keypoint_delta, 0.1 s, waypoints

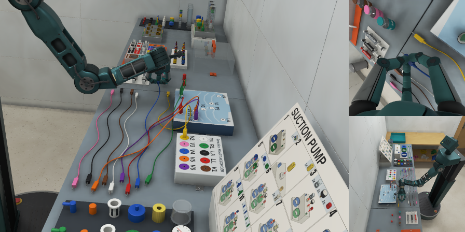R -11 623 1451, 2 86 51, 1 51 -86, 3, tips 0 -3 149, 11 6 152, -12 7 151. Base. Camera 705, 4 48 88, 100 -9 0

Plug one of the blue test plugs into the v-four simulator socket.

R532425499503533440506522426t500508496i473488481m526488482 B500500500
